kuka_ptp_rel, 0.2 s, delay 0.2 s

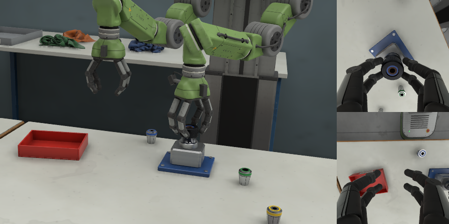R joints 24 -12 55 75 105 165 -10, 441 -361 172, 0 0 -100, 0 100 0, 52, tips 18 -34 147, 18 33 147, -18 33 147, -18 -33 147. L joints -33 36 3 63 134 128 129, 534 -99 108, -1 1 -100, -79 62 1, 41, tips 19 28 146, 18 -29 146, -18 -28 146, -18 27 146. Torso joints 848. Base. Camera 1787 73 544, -94 -18 -30, -20 98 5

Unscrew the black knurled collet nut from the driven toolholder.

R: PTP_REL {A1 -0.01, A2 0.10, A3 -0.09, A4 -0.04, A5 0.02, A6 -0.03, A7 0.03}
R: GRIP(52.0)
L: PTP_REL {A1 -0.02, A2 -0.69, A3 1.91, A4 -1.53, A5 0.21, A6 -0.44, A7 -25.27}
L: GRIP(44.3)
L: SET_thumb({thumb_x -1.0, thumb_y 1.5, thumb_z 0.1})
L: SET_index({index_x 0.0, index_y -1.2, index_z 0.0})
L: SET_ring({ring_x 0.0, ring_y 1.0, ring_z 0.0})
